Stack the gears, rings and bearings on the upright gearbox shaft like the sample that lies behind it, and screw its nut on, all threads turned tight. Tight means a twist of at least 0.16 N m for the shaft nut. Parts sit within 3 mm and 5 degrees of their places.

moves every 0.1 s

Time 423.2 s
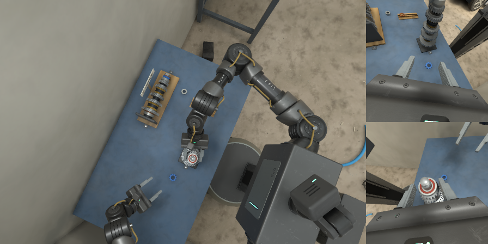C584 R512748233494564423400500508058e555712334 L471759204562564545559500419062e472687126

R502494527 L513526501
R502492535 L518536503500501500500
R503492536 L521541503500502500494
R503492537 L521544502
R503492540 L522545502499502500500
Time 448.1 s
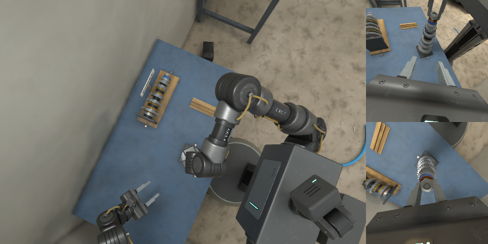C584 R512741234500600500543500410029e540653287 L470737204562564545558500419052e476674124

R500500501500500500512
hold
hold
R500500500
R500500500500496500500
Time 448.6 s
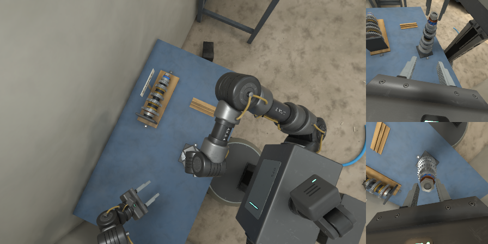C584 R512741235500600500543500410041e540653287 L470737204562564544558500419052e476674124

R500500499500476500500
R500500500500455500500
R500500500500442500500e506490495
R501500500500439500500
R501500500500439500500
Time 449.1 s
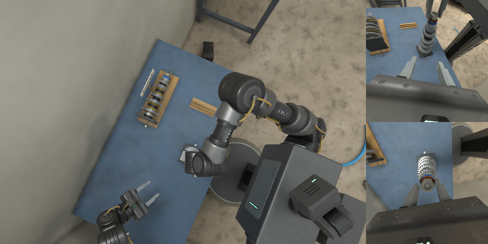C584 R512741234500600500595500470041e542650285 L470737204562564544558500419052e476674124

R501499500500439500500e505490494
R500500500500439500500
R500499500500439500500
R500500500500439500500e506490493
R500500500500439500500
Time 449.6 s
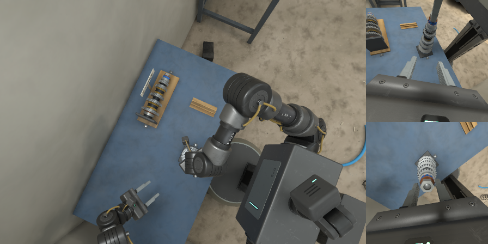C584 R512741234500600500574500567041e545646283 L470737204562564544558500419052e476674124

R500500500500439500500
R500500500500439500500e506491494
R500499500499439500500
R501500500500439500500
R501500500500439500500e507490492
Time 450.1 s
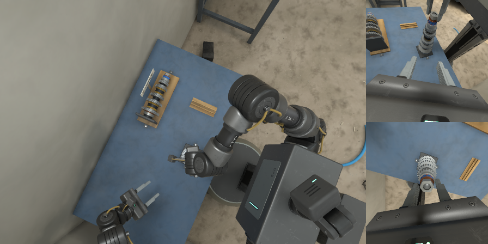C584 R512741234500600500478500598041e547642279 L470737204562564544558500419052e476674124

R500500500500439500500
R500499500500440500500
R500499500500439500500e507492491
R500500501500440500500
R500500500499440500500
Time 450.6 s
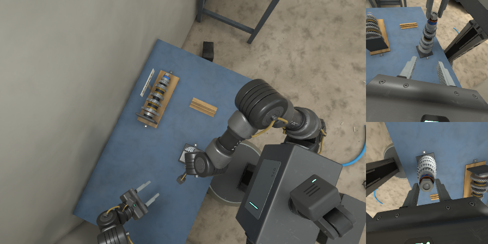C584 R512741234500600500405500531041e551637274 L470737204562564544558500419052e476674124

R500500500499439500500e506492490
R500500500500439500500
R501499500500439500500
R501499499500441500500e502498497
R500499500500451500500
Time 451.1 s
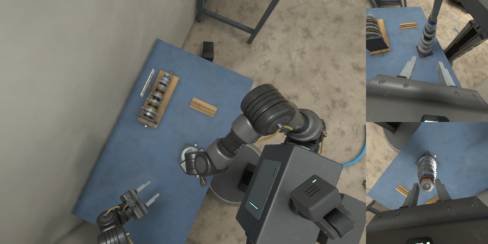C584 R512741234500600500425500434041e553634270 L470737204562564545558500419052e476674124

R500500500500464500500
R500500501500480500500
R500500500500491500500
hold
R500500500500500500473
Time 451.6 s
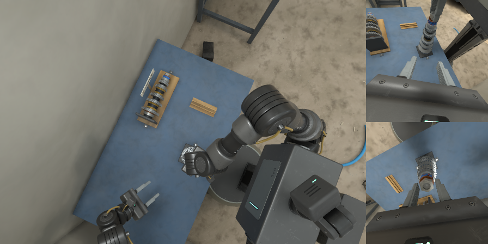C584 R512741234500600500444500417041e554634270 L470737204562564544558500419052e476674124

R500500500500501500500
hold
R500500500
R500500500500504500500
R500500500500523500500
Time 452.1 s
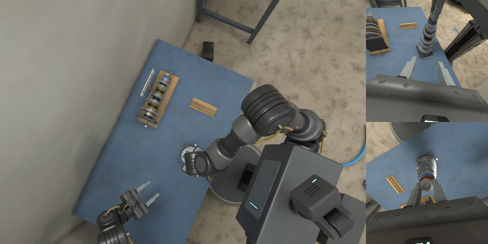C584 R512741234500600500440500420029e553634270 L470737204562564544558500419052e476674124

R500500500500545500500
R500500500500558500500
R500500500500560500500
R500500500500561500500
R500500500500561500500e495507508
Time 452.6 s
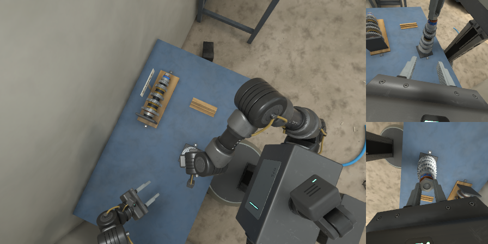C584 R512741234500600500400500506029e550638275 L470737204562564544558500419052e476674124

R500500500500560500500
R500500500500560500500
R499500500500561500500
R499500500500561500500e494508507
R499500500500562500500
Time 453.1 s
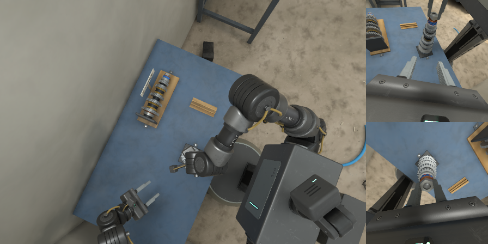C584 R512741234500600500455500589029e547642280 L471737204562564544558500419052e476674124

R499500500500561500500
R499500500500561500500
R499500500500561500500e495508505
R499500500500561500500
R499500500500561500500
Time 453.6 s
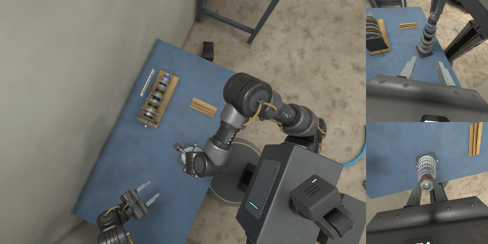C584 R512741234500600500554500584029e545646283 L471737204562564545558500419052e476674124

R499500500500562500500
R499500500500561500500e495507504
R499500501500560500500
R499500501500561500500
R499500501500561500500
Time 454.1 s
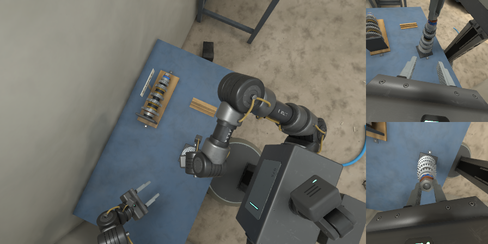C584 R512741234500600500600500505029e542651286 L471737204562564545558500419052e476674124

R500500501500561500500e496508503
R500500501500561500500
R500500501500560500500
R500500501500550500500
R500500500500537500500
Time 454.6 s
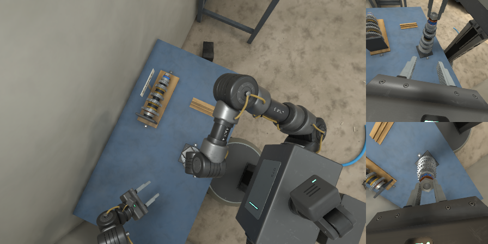C584 R512741234500600500554500416029e539656288 L470737204562564545558500419052e476674124

R500500500500520500500e500500500
hold
R500500500500501500500
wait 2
R500500500500500500512
hold
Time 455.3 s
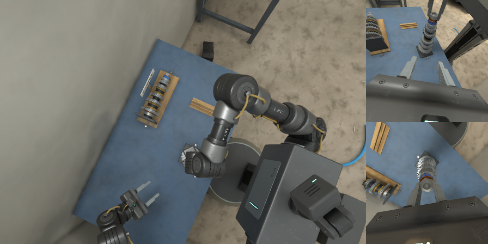C584 R512741234500600500543500410029e539656288 L470737204562564544558500419052e476674124

hold
hold
R501500500500487500500
R501500500500465500500
R500499500500447500500
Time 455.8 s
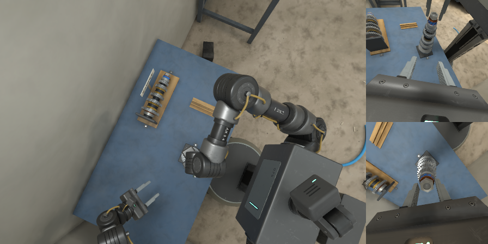C584 R512742234500600500560500420041e539655287 L470737204562564544558500419052e476674124

R500499500500440500500e505490496
R500500500500439500500
R501500500500439500500
R501500500500439500500e506490495
R500500501500440500500
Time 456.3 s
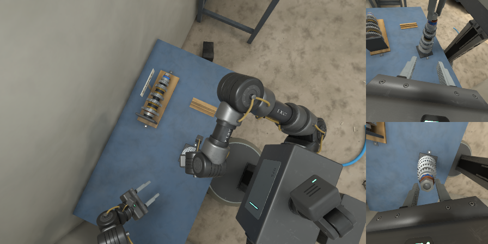C584 R512741234500600500599500511041e542651286 L470737204562564544558500419052e476674124

R500500500500439500500
R500500500500439500500e505490494
R500499500500439500500
R500499500500439500500
R500500500500439500500
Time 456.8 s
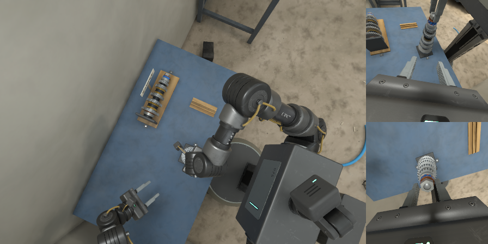C584 R512741234500600500540500592041e544646282 L470737204562564544558500419052e476674124

R500500500500439500500e507490493
R500500500500439500500
R500499500500439500500
R501500500500439500500e506491493
R501500501499439500500
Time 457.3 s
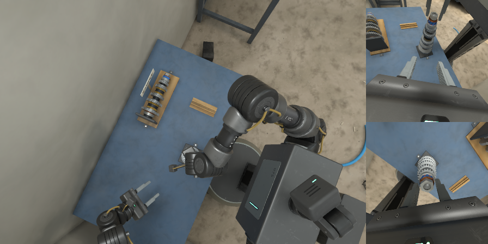C584 R512741234500600500450500586041e547642279 L470737204562564544558500419052e476674124

R500500501499439500500
R500500500500439500500e507491491
R500500500500439500500
R501500500500439500500
R500499500500439500500
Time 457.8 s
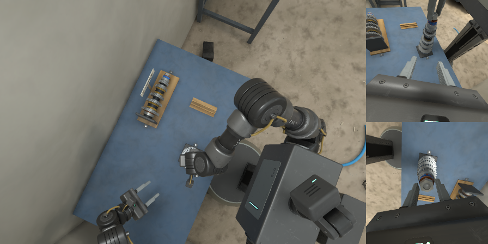C584 R512742234500600500400500500041e550638275 L470737204562564544558500419052e476674124

R500500500500439500500e507491488
R500500500500445500500
R500500500500456500500
R500499500500471500500
R500500500500487500500
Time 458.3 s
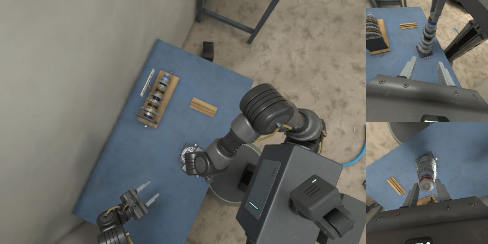C584 R512741234500600500441500419041e553635271 L470737204562564545558500419052e476674124

hold
hold
R500499500500500500473
hold
hold
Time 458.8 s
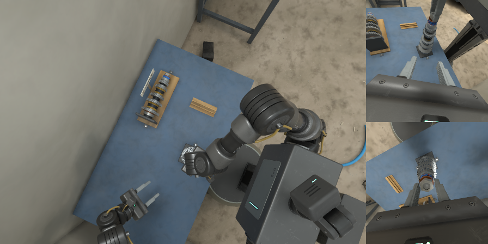C584 R512741234500600500444500417031e553635270 L470737204562564544558500419052e476674124

hold
R500500500
hold
R500500500500513500500
R500500500500535500500
R500500500500553500500e495506509
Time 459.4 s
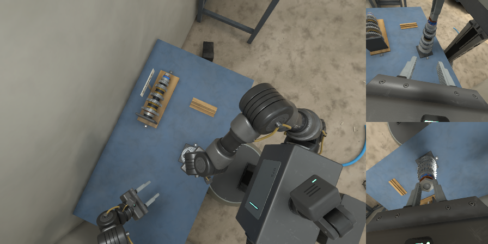C584 R512741234500600500429500430029e552635272 L470737204562564544558500419052e476674124

R500500500500560500500
R500500500500561500500
R500500500500561500500e494507509
R500500500500561500500
R500500500500561500500
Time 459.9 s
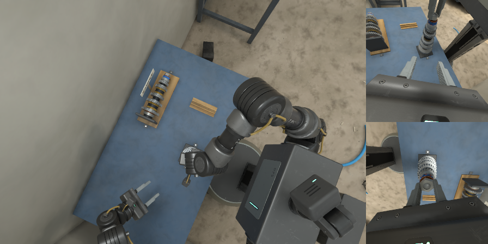C584 R512741234500600500403500526029e549639276 L470737204562564544558500419052e476674124

R500500500500561500500
R499500500500560500500e495507506
R499500500500561500500
R499500500500561500500
R499500500500561500500
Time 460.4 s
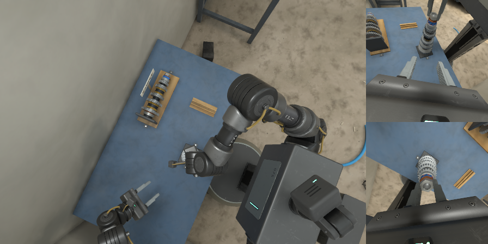C584 R512742234500600500474500597029e546643281 L471737204562564545558500419052e476674124

R499500500500561500500e495508505
R499500500500561500500
R499500500500561500500
R499500500500562500500
R499500500500562500500e495508504
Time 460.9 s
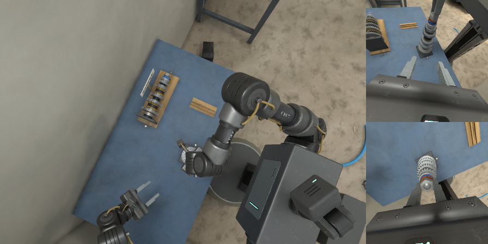C584 R512742234500600500570500571029e543648284 L470737204562564545558500419052e476674124

R499500500500562500500
R499500500500561500500
R499500500500561500500
R500500501500561500500e495508504
R500500501500561500500
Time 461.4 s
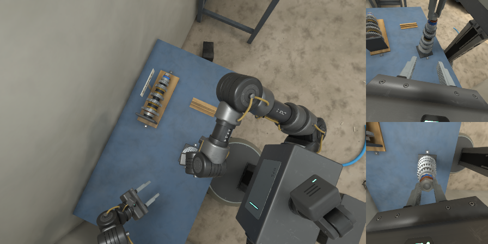C584 R512742234500600500599500484029e541653286 L470737204562564544558500419052e476674124

R500500500500561500500
R500500500500555500500e496508503
R500500500500544500500
R500500500500529500500
R500500500500514500500
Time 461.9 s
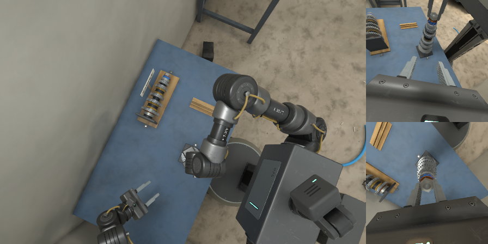C584 R512742234500600500550500413029e539656288 L470737204562564544558500419052e476674124

hold
hold
R500500500500499500512
hold
hold
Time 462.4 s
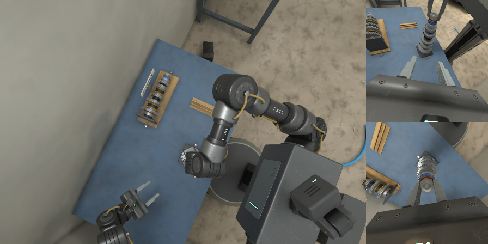C584 R512742234500600500544500410039e539656288 L470737204562564544558500419052e476674124

hold
R500500500500497500500
R500500500500477500500
R501500500500455500500e505492498
R501500500500442500500
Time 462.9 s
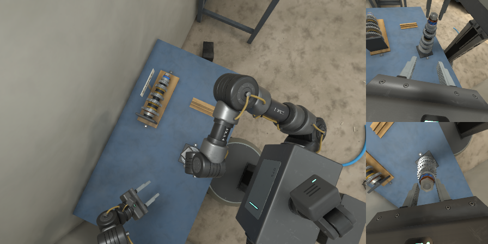C584 R512742234500600500575500434041e539655287 L470737204562564544558500419052e476674124

R501499500500439500500
R500499500500439500500e505490496
R500500501500439500500
R500500500500440500500
R500500500500439500500e506490494
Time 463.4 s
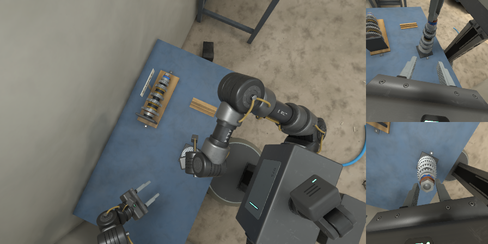C584 R512742234500600500595500531041e542651286 L470737204562564544558500419052e476674124

R500499500500439500500
R500500500500439500500
R500500500500439500500e506490494
R500500500500439500500
R500499500500439500500
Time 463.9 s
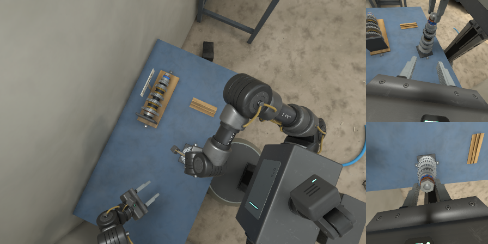C584 R512742234500600500520500598041e545646282 L470737204562564544558500419052e476674124

R501500500500439500500
R500500501500439500500e506490493
R500500500500440500500
R500500500500439500500
R501500500500439500500e507491493
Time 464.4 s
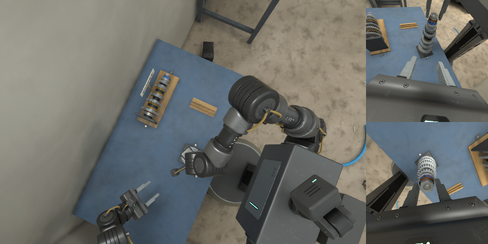C584 R512742234500600500425500566041e547641278 L470737204562564544558500419052e476674124

R501499500499439500500
R500499500500439500500
R500500500500439500500e506492490
R500500500500439500500
R500500500500439500500
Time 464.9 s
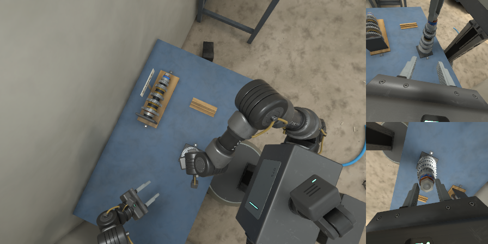C584 R512742234500600500405500469041e551637274 L470737204562564544558500419052e476674124

R500499500500441500500
R500500501500451500500e505493490
R500500501500464500500
R500500500500479500500
hold
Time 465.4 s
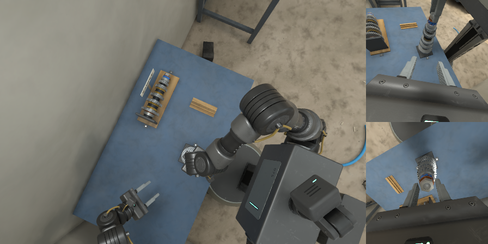C584 R512742234500600500443500418041e553635271 L470737204562564544558500419052e476674124

hold
R500500500500500500473
hold
hold
hold
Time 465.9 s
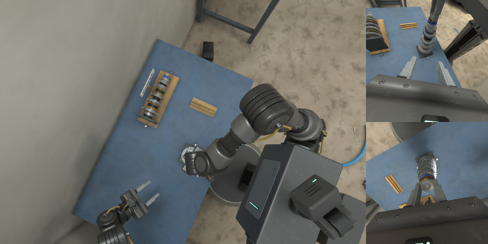C584 R512742234500600500444500417029e553635270 L470737204562564544558500419052e476674124

R500499500500504500500
R500500500500524500500
R500500500500545500500
R500500500500558500500
R500500499500560500500e495507509
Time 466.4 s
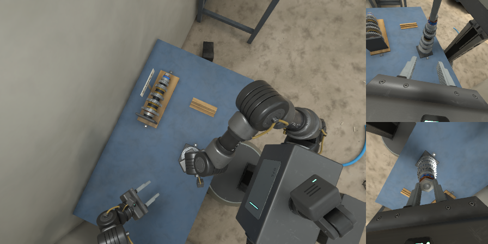C584 R512742234500600500407500464029e551637273 L470737204562564544558500419052e476674124

R500500499500562500500
R500500499500561500500
R500500499500561500500e494507509
R500500499500561500500
R499500499500561500500
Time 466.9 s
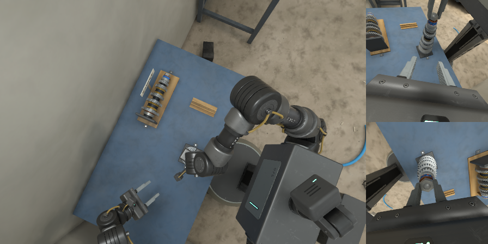C584 R512742234500600500422500563029e548640278 L471737204562564544558500419052e476674124

R499500499500561500500
R499500500500561500500e495508507
R499500500500561500500
R499500500500561500500
R499500500500562500500
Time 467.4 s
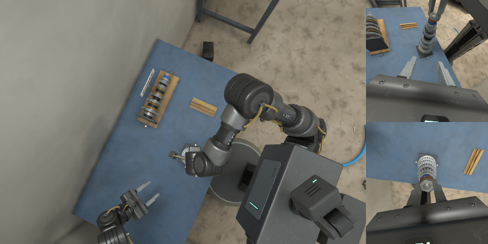C584 R512742234500600500515500599029e545645282 L471737204562564545558500419052e476674124

R499500500500562500500e495508505
R499500500500561500500
R499500500500561500500
R499500501500561500500
R499500501500561500500e496508504
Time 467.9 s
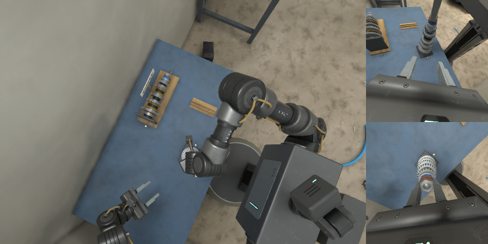C584 R512742234500600500593500536029e542650285 L470737204562564545558500419052e476674124

R499500501500562500500
R499500501500562500500
R500500501500561500500
R500500501500560500500e496507502
R500500501500559500500
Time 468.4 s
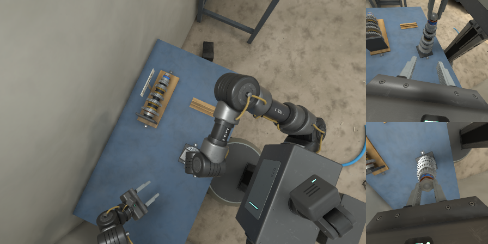C584 R512742234500600500578500437029e540654287 L470737204562564545558500419052e476674124

R500500501500550500500
R500499501500537500500
R500499501500520500500
R500499501500508500500
hold
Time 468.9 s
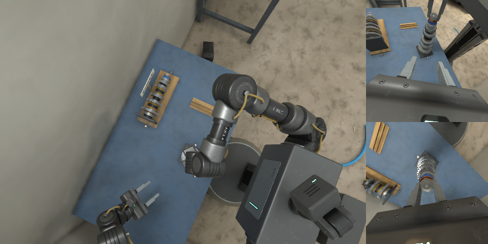C584 R512742234500600500543500410029e539657288 L470737204562564545558500419052e476674124

hold
R500499500500500500512
hold
hold
R501500500
R501500500500496500500
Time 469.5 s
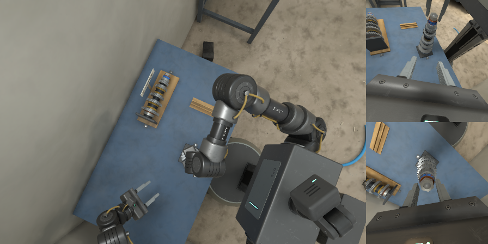C584 R512742234500600500543500410041e539657288 L470737204562564544558500419052e476674124

R501500500500477500500
R500500500500457500500e504492496
R500500500500445500500
R500500500500443500500
R501500500500442500500
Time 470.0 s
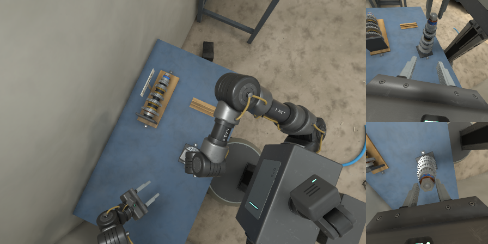C584 R512742234500600500590500457041e540654287 L470737204562564544558500419052e476674124

R500500501500442500500e505489495
R500500500500442500500
R500500500500442500500
R501500500500442500500
R500499500500442500500e506490494
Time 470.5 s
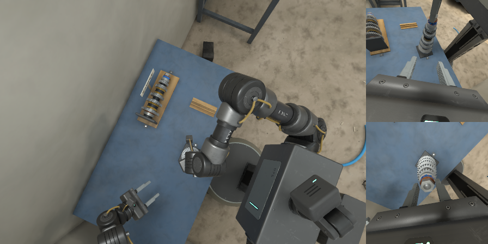C584 R512742234500600500585500552041e542650285 L470737204562564544558500419052e476674124

R500499500500442500500
R500499500500442501500
R501500500500442500500e506491495
R500500500500442500500
R500500500500443500500
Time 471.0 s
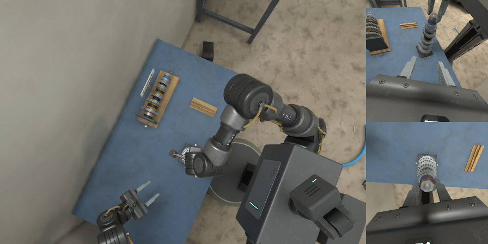C584 R512742234500600500512500599041e545645281 L470737204562564544558500419052e476674124

R500500500499442500500e506491494
R500500501500442500500
R500500500500443500500
R501500500500443500500
R501500500500444500500e506492493
